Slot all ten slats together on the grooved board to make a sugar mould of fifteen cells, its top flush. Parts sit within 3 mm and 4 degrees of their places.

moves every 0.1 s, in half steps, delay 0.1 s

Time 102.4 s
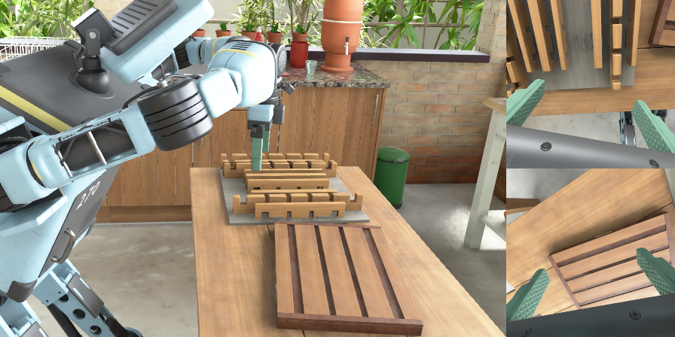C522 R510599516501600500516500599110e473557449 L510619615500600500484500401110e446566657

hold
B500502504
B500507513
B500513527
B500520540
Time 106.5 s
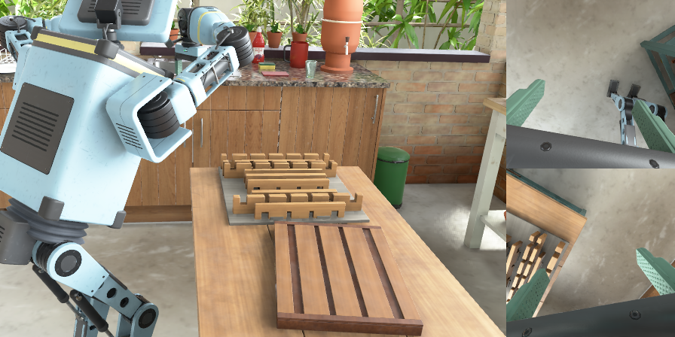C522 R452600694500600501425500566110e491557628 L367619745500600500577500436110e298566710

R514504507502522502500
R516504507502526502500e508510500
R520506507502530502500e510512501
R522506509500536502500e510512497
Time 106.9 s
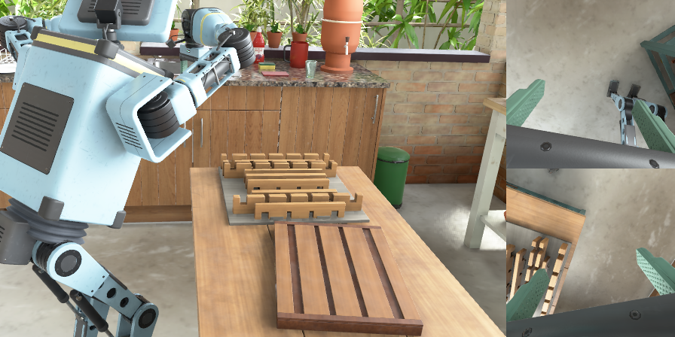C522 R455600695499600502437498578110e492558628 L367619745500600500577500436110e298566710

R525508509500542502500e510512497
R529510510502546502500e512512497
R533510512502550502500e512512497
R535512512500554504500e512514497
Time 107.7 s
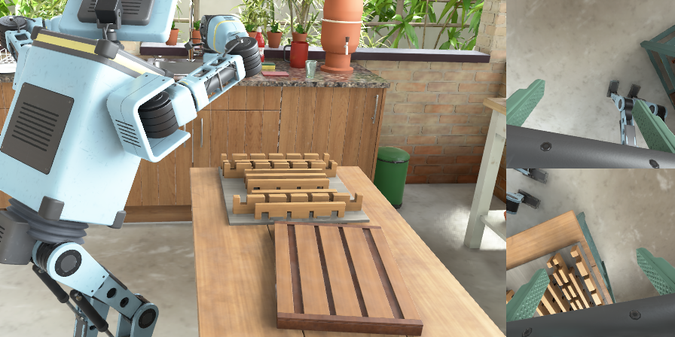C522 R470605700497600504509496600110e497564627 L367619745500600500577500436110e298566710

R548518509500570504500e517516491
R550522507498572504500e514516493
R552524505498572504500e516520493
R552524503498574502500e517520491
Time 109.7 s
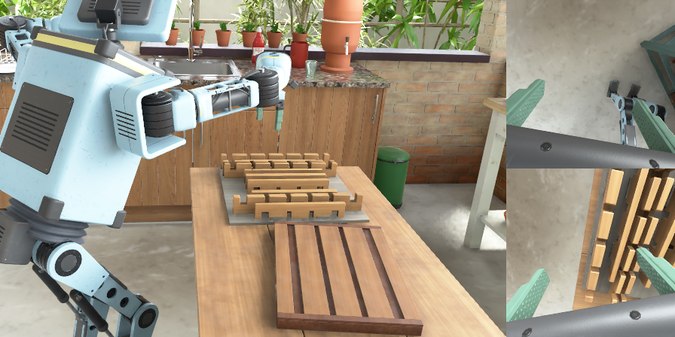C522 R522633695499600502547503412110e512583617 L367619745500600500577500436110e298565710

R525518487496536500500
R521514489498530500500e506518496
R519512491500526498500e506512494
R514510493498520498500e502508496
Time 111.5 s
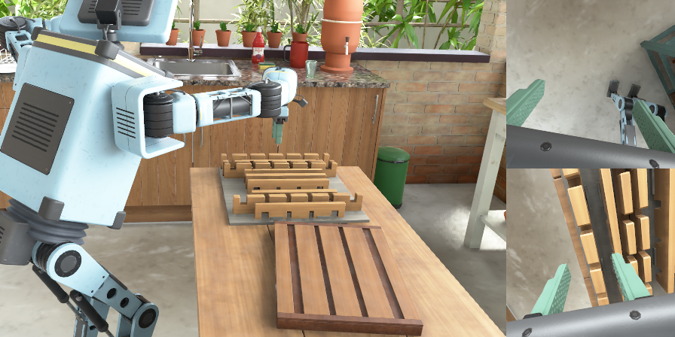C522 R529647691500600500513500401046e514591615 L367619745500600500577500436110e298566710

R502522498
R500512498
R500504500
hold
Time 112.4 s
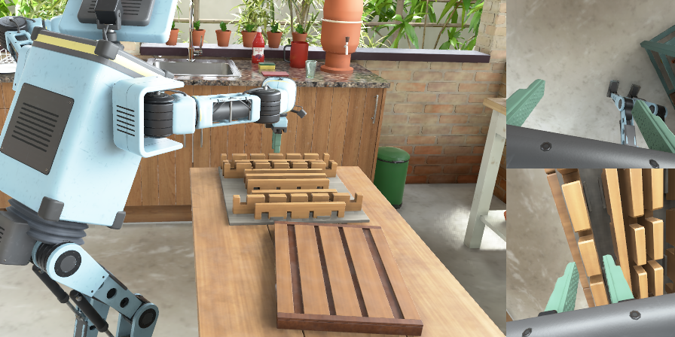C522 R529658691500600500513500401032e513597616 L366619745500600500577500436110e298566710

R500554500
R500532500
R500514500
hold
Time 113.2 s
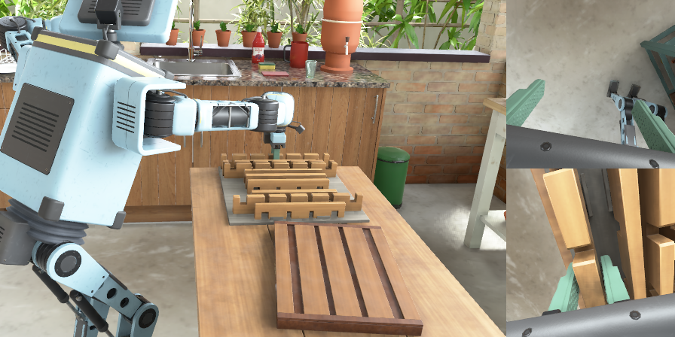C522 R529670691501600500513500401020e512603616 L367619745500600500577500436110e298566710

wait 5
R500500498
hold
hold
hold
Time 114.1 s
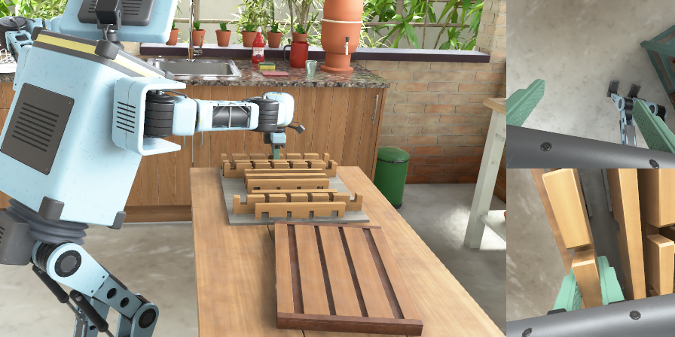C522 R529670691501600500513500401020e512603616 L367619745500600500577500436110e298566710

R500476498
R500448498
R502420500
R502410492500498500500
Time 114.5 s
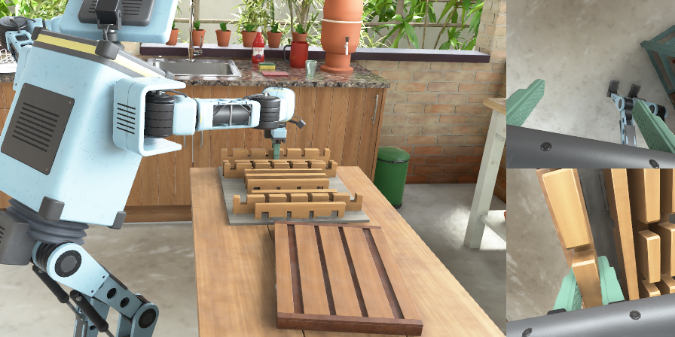C522 R529663690500600500513500401020e513600615 L367619745500600500577500436110e298566710

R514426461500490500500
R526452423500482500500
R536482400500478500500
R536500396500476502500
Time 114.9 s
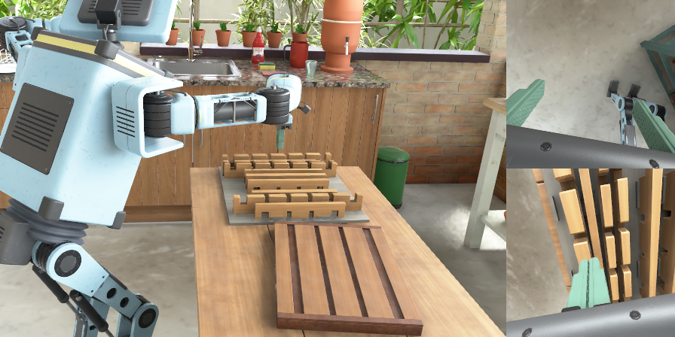C522 R533649679501600501522500402000e519593606 L366619745500600500577500436110e298566710

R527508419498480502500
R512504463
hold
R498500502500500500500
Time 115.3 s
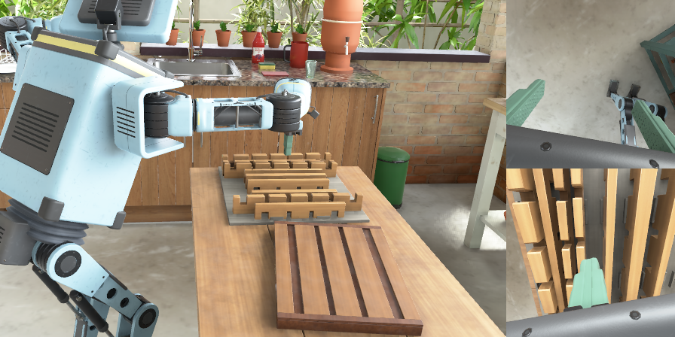C522 R538650666501600500533500406000e525593590 L367619745500600500577500436110e298566710

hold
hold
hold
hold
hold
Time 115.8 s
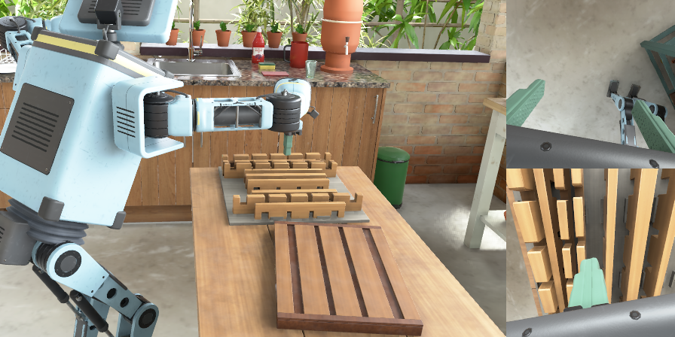C522 R537650666501600500533500406000e525593590 L367619745500600500577500436110e298566710

hold
hold
R498500508500484500540
R493500516500468500540
R493502518500462500540
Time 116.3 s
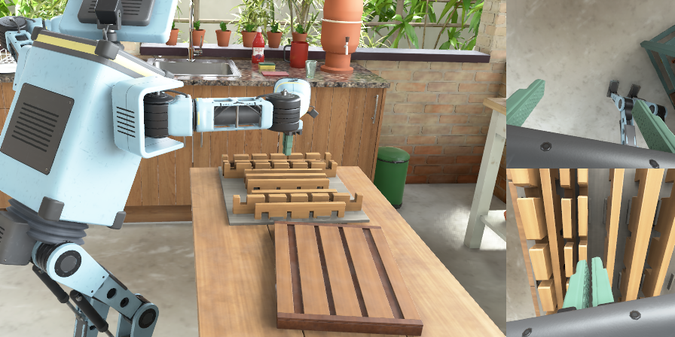C522 R537650667501600500540500409013e525593590 L367619745500600500577500436110e298566710

R493502518500462500536
R493500518500462500500
R493500516500464500500
R493500516500464500500
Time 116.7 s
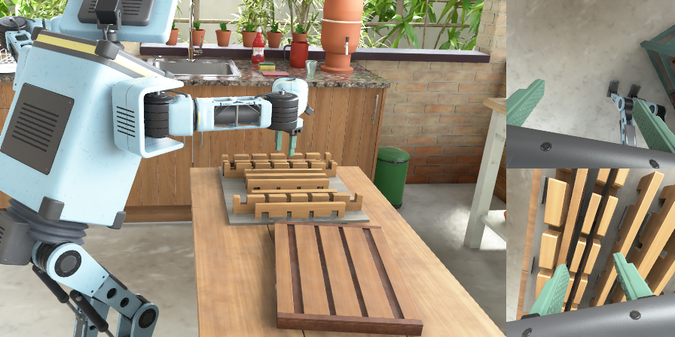C522 R536650671501600500565500424056e524593594 L367619745500600500577500436110e298566710

R493500518500462500500
R493500518500462500500
R493500518500464500500
R495500518500464500500
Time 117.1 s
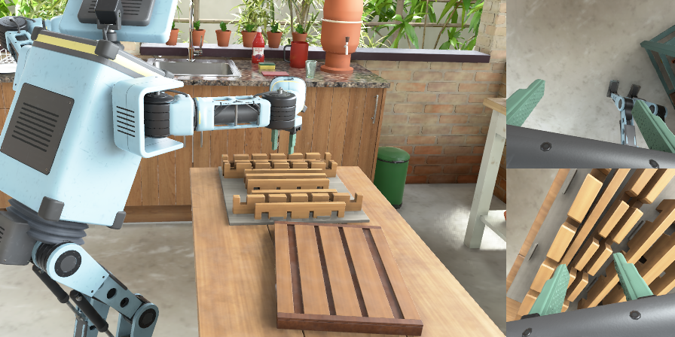C522 R534650674501600500583500445056e523593598 L367619745500600500577500436110e298566710

R495500518500462500500
R493500516500462500500
R493500516500464500500
R493500518500464500500
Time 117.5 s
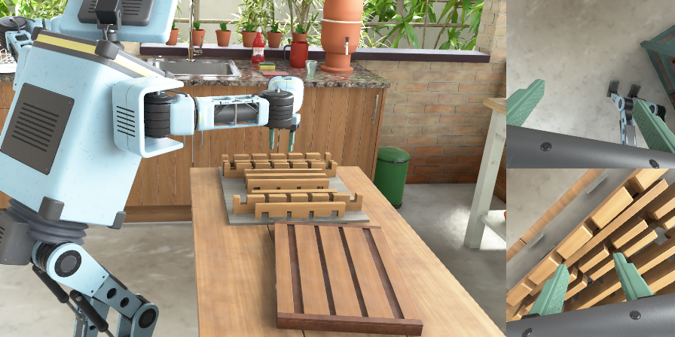C522 R533650678501600500595499470056e521594601 L367619745500600500577500436110e298566710

R493500518500462500500
R493500518500462500500
R493502518500464500500
R493502516500464500500
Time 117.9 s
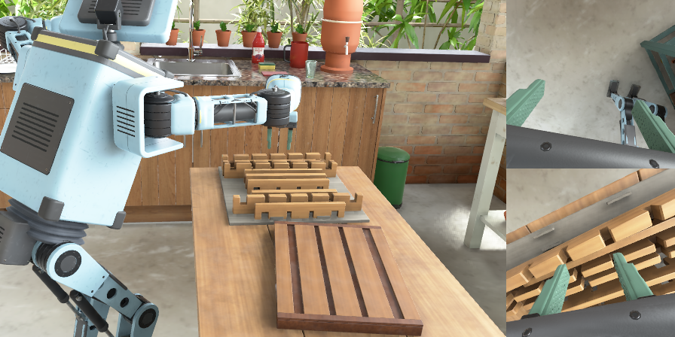C522 R531650682501600500600499498056e520594605 L367619745500600500577500436110e298566710

R495500516500466500500
R497500510500478500500
R498500504
hold
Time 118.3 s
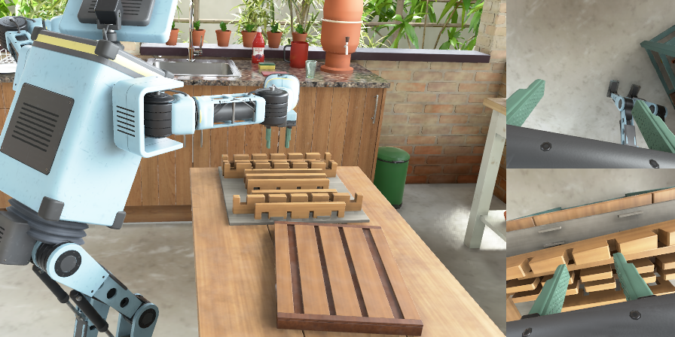C522 R530650684501600500598499518056e518594608 L366619745500600500577500436110e298566710

R500500500
R502502500
R502512498
R502524498502500500500
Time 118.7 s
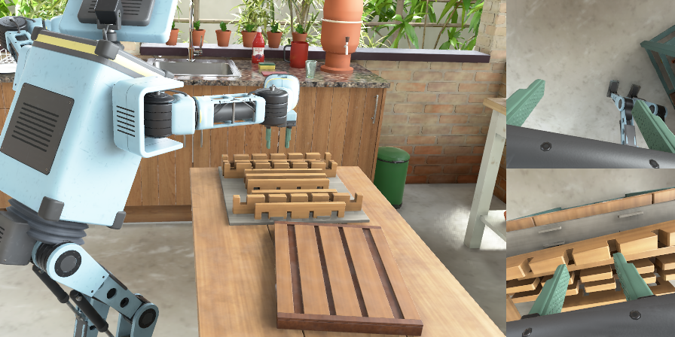C522 R530651685501600500598499517056e518594608 L367619745500600500577500436110e298566710

R502524498
R502520500
R500518500
R500522500
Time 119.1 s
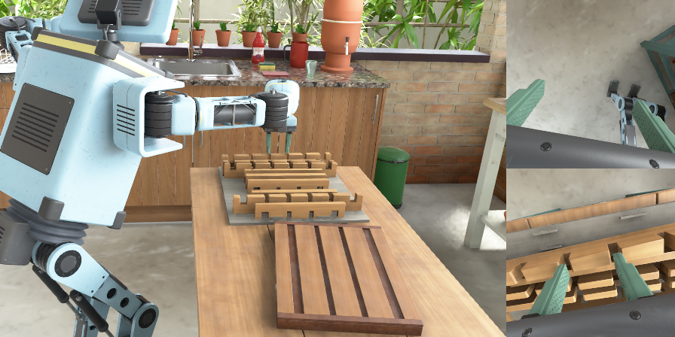C522 R531656684501600501598499518056e518596608 L367619745500600500577500436110e298566710

R500522500
R500518500
R500512500
R500508500
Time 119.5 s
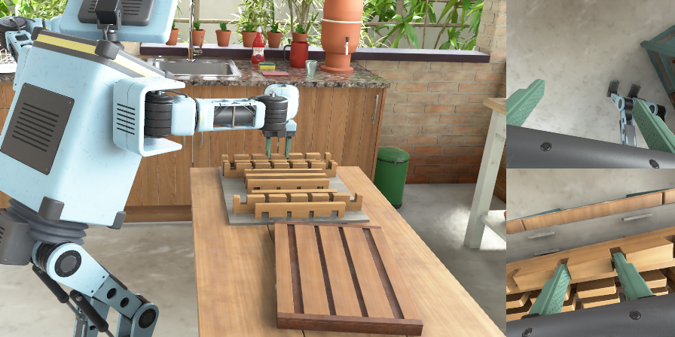C522 R531660684501600501598499517056e518599608 L367619745500600500577500436110e298566710

hold
hold
R500500500500500500460
R500500500500500502460
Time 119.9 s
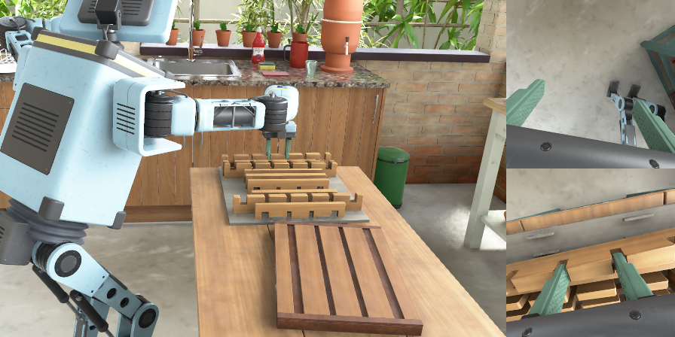C522 R531661684501600501598499517054e518599608 L367619745500600500577500436110e298566710

R500500500500500502490
R498500500500500500490
R498502500500500500490
R500500500
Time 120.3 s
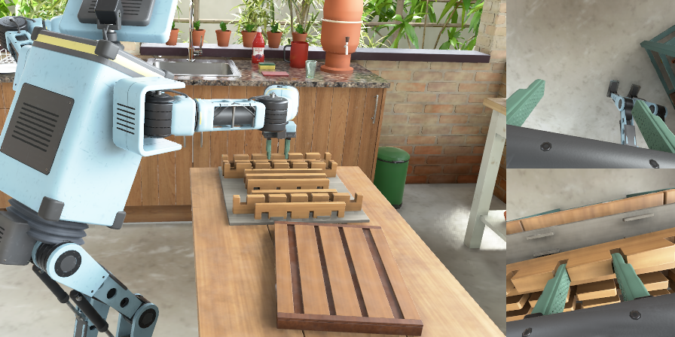C522 R531661684501600501598499518052e518599608 L367619745500600500577500436110e298566710

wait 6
R500500502
hold
hold
hold
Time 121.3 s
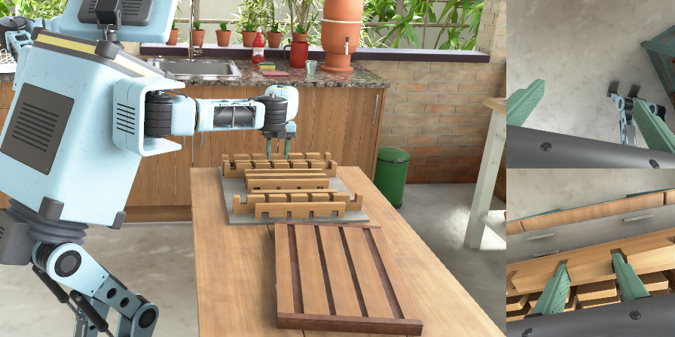C522 R531661684501600501598499517052e518599608 L367619745500600500577500436110e298566710

R500476502
R500450498
R505428482500504500500
R512428459500512500500e522460461
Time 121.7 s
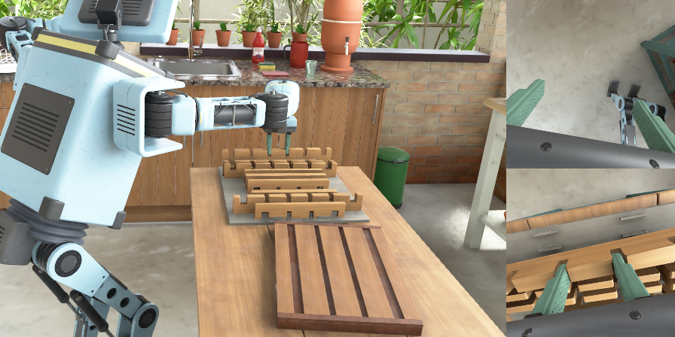C522 R531654684500600501598500517052e518597608 L367619745500600500577500436110e298566710

R526450429500522500500e532470430
R533480406500530502500e535486408
R538496394500532502500
R536496394500532502500
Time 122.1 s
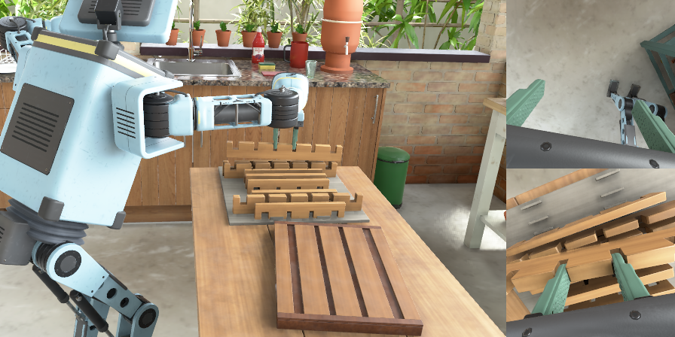C522 R536646668500600501600500499052e524591593 L367619745500600500577500436110e298566710

R534498394498534502500
R536498396498534500500
R536498394500532500500
R536498394500532502500
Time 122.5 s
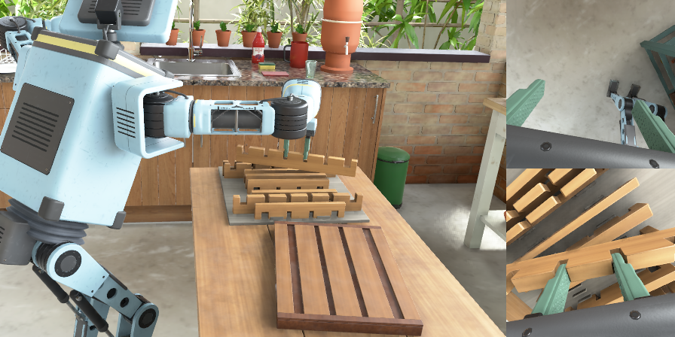C522 R544646645500600501597500474052e528591571 L367619745500600500577500436110e298566710

R536498394500534502500
R536498396500534500500
R536498396500532500500
R536498396500532500500
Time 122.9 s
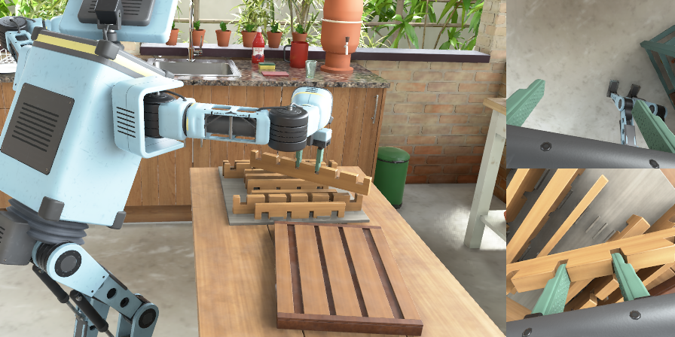C522 R552645622500600502587501451052e526592551 L367619745500600500577500436110e298566710

R536500394500534500500
R536500394500534502500
R536498396500532502500
R538498396498532500500
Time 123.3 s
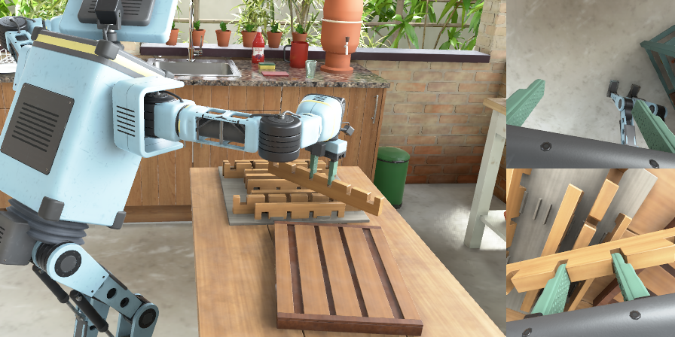C522 R560646599499600502572503431052e521593534 L367619745500600500577500436110e298566710

R538498396498534500500
R536498396500534500500
R536498394500532500500
R536498394500532500500
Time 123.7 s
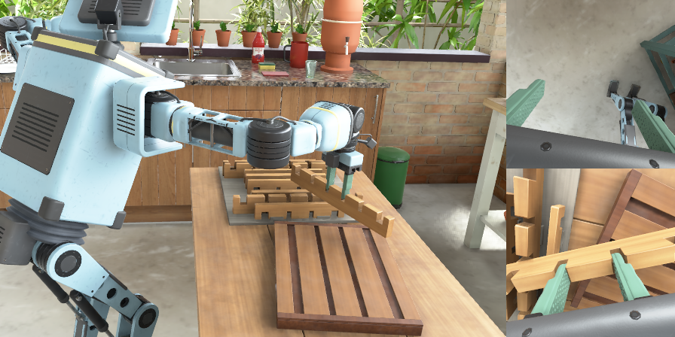C522 R568646576499600502553502415052e514592522 L367619745500600500577500436110e298566710

R536498396500534500500
R536498396500534500500e479506475 Le500500500
R536498396500532500500
R536496398500532498500
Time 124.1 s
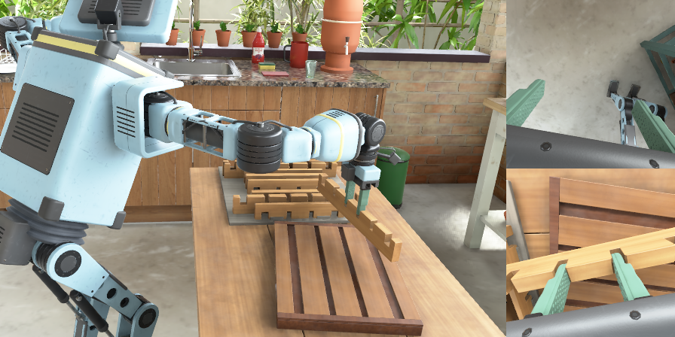C522 R575646553499600503530503405052e509592515 L367619745500600500577500436110e298566710

R536498396500534498500
R536500398500532500500
R533508408500528500500
R528518426498522500500
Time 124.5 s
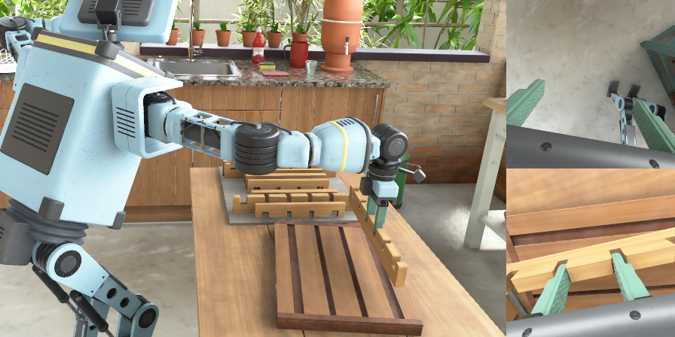C522 R583646530500600504506504400052e507592513 L367619745500600500577500436110e298566710

R517530453498512500500
R507534480
R502522496500502498500
R500506500
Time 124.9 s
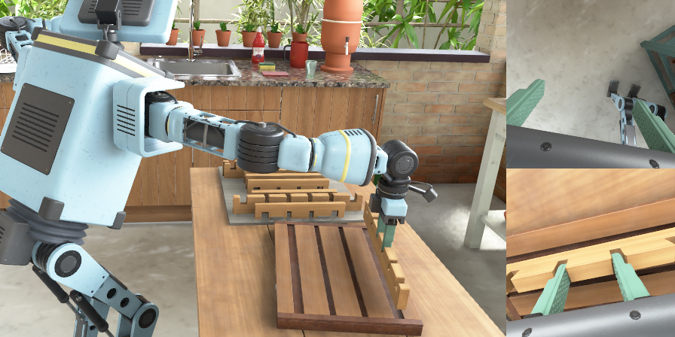C522 R586653522500600503498503400052e509593515 L367619745500600500577500436110e298566710

R498500500500500500500
hold
hold
R500508502
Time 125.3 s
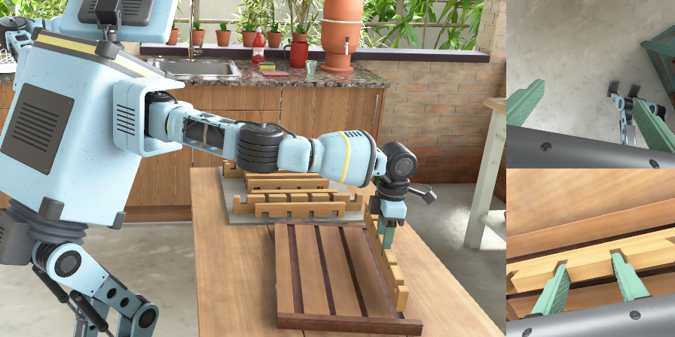C522 R586653521501600504497504400052e509593515 L367619745500600500577500436110e298566710

R498516502
R498516500
R498512500
R500512500
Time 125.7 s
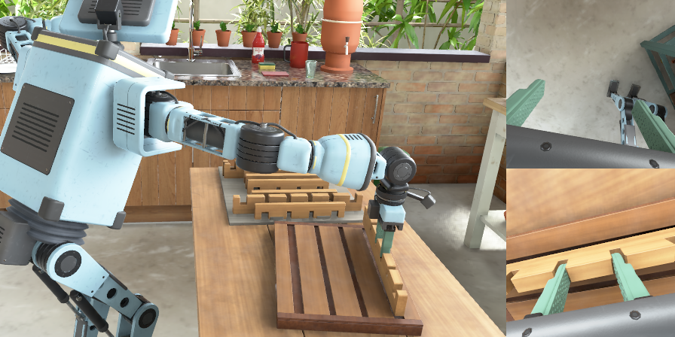C522 R586656522501600504497504400052e509593515 L367619745500600500577500436110e298566710

R500510500498500500500
R500506496
R498504492
R498504494498500500500
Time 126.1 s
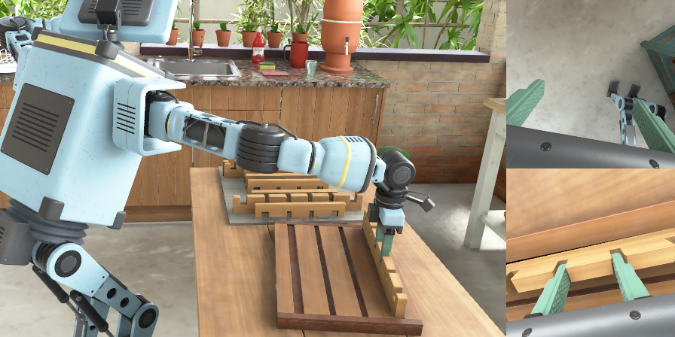C522 R586658521501600503497503400052e509593515 L367619745500600500577500436110e298566710

R498506496496500500500
R500506500
R500506500496500502500
hold
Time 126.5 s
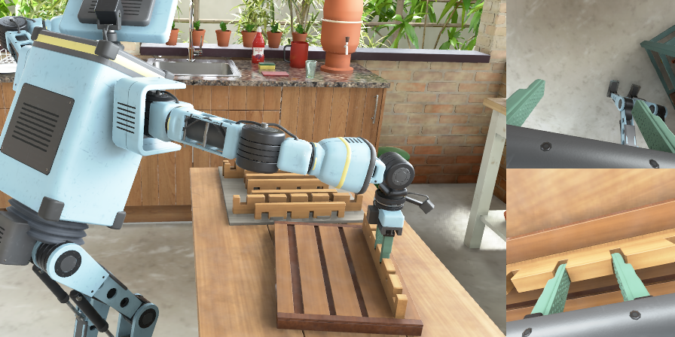C522 R586660521501600501497501400052e509593515 L367619745500600500577500436110e298566710

R498502500
hold
hold
R500498500500500500500
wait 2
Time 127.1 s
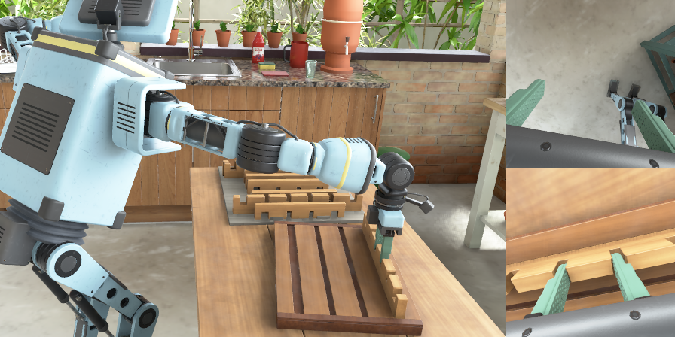C522 R586660521501600500497500400052e509593516 L367619745500600500577500436110e298566710

hold
R500500500500500500510
R500500500500500500504
hold
R500498500
R498492502
